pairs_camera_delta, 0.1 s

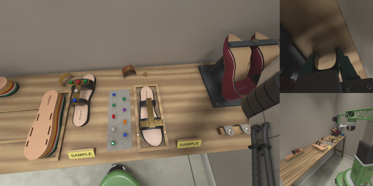R 556 10 456, 0 41 91, 98 20 -9, 49. Base. Head 40 66. Camera 444, 0 -41 -91

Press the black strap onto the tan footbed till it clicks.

position x=+1 y=-4 z=-14 grip=-10 | base forward=+0 left=+0 turn_left=+0.0
